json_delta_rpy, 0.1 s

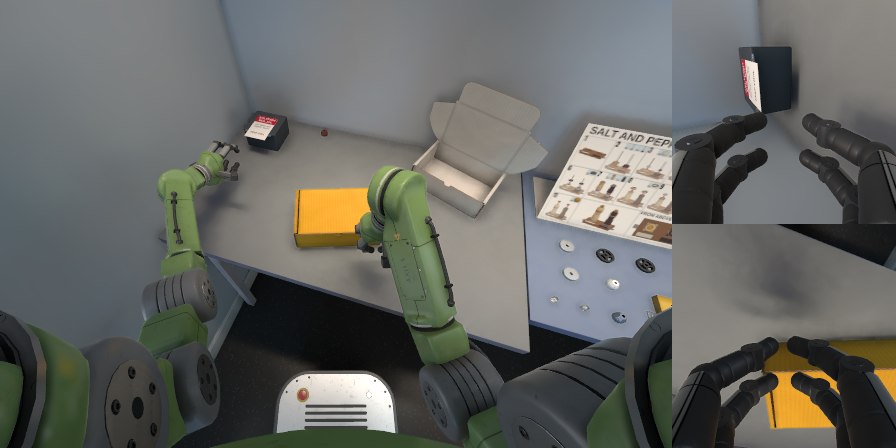R 437 -95 128, 21 0 -98, -2 100 0, 6, tips 18 -12 146, 18 11 147, -18 14 147, -18 -13 147. L 763 329 90, 88 -20 -43, -41 17 -90, 30, tips 18 23 147, 18 -23 147, -18 -23 146, -18 23 146. Base. Head 0 57. Camera 103 1 723, 54 0 -84, 0 -100 0

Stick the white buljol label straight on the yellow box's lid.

{"right": {"grip": 0.00, "thumb": {"thumb_x": 0.0, "thumb_y": 1.6, "thumb_z": 0.0}, "index": {"index_x": 0.0, "index_y": -1.7, "index_z": 0.0}, "middle": {"middle_x": 0.0, "middle_y": -1.4, "middle_z": 0.0}, "ring": {"ring_x": 0.0, "ring_y": 1.4, "ring_z": 0.0}}, "left": {"position": {"x": 5.1, "y": 8.2, "z": -1.2}, "rotation": {"roll": -1.5, "pitch": -1.1, "yaw": 1.9}}}
